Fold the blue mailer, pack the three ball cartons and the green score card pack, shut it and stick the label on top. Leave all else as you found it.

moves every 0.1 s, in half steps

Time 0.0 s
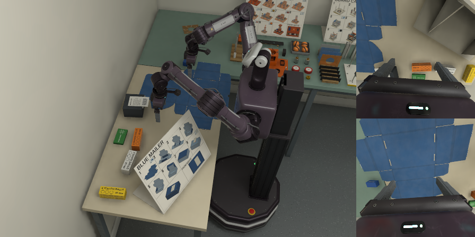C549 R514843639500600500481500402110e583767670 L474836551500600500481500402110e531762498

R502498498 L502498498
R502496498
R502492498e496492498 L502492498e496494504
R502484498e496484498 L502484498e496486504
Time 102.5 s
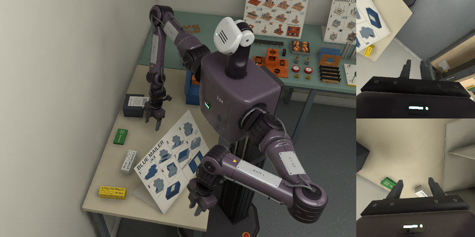C549 R459860546484597482574500433068e477729604 L513801399479597488551501414024e590727371

R428506408500464500500
R432508404500464500500
R434510400500464500500
R438510398500464500500
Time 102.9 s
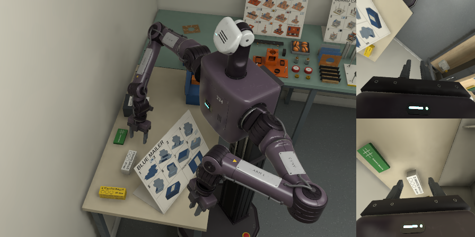C549 R443862524489597477590500456068e474752601 L513801400479597488551501414024e590727371

R446510400502468500500
R454510408502472500500
R470506434500478500500e472552442
R484502462500488502500
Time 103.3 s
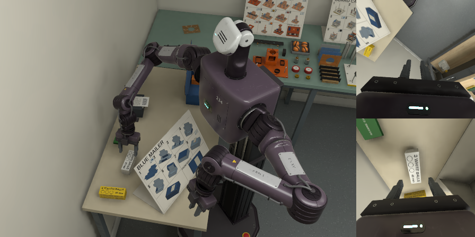C549 R434864507494597476596499474068e468771588 L512801399479597488551501414024e590727371

R494500484500494502500
hold
hold
R502500502
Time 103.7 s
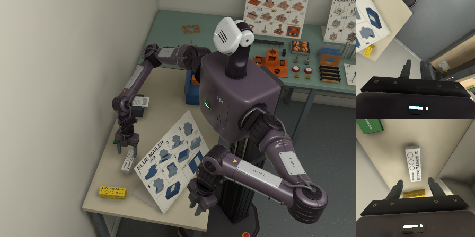C549 R433864505494597476597500476068e467772586 L513801400479597488551501414024e590727371

hold
hold
R502516506
R502536512
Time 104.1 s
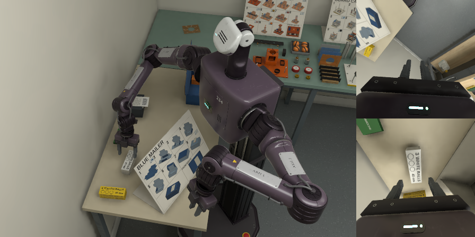C549 R433866505494597476597500476068e467772585 L513801399479597488551501414024e590727371

R504556514
R502568512
R502568508
R502558502
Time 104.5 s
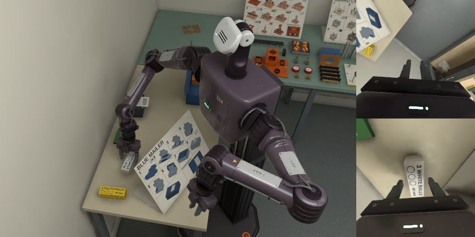C549 R433880508494597476597500476068e469778583 L513801400479597488551501414024e590727371

R502540500
R502524500500498500472
R502512500
hold
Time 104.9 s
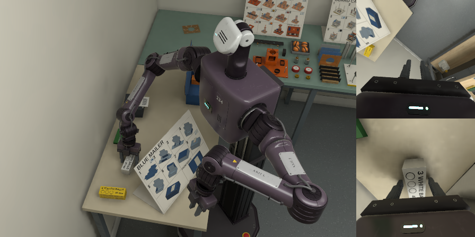C549 R433887507495597476597500477068e470781580 L513801399479597488551501414024e590727371

hold
hold
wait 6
R502498502
hold
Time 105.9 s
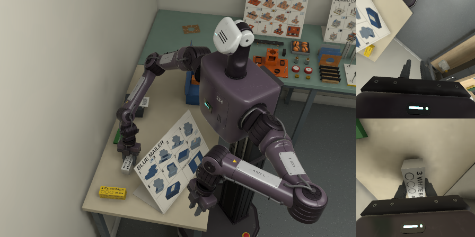C549 R433887507495597476597500477041e470781580 L513801399479597488551501414024e590727371

hold
hold
R502470502500500500497
R502442502500502500500
R502428504500506502500
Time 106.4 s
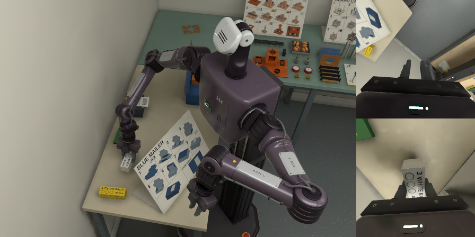C549 R433879508494597476597500476041e469778583 L513801399479597488551501414024e590727371

R508426510500510500500
R522438532500518500500
R536454556500524500500
R554464580500528500500
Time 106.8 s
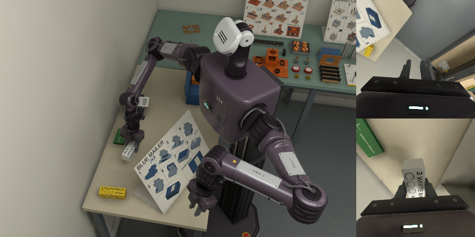C549 R439866517490597478592501461041e471767593 L513801399479597488551501414024e590727371

R570470600498528498500
R584474614498528498500
R590478622500526500500
R596484622500526500500
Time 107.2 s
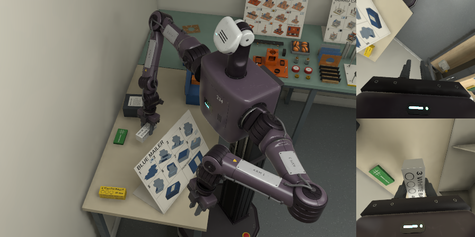C549 R458861543486597480582500443041e476738604 L513801400479597488551500414024e590727371

R596486618500528500500e508398494
R592490606500528500500
R592494594498528502500
R602498580498528502500
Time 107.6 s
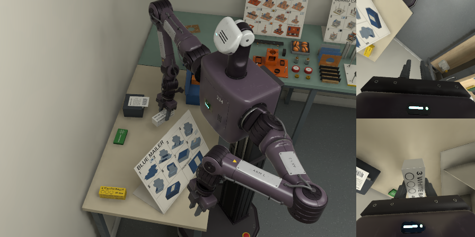C549 R479859565482597483567500426041e477722602 L513801399479597488551501414024e590727371

R610500566500528500500
R622500556500526500500
R630500549500528502500
R630500547500528502500
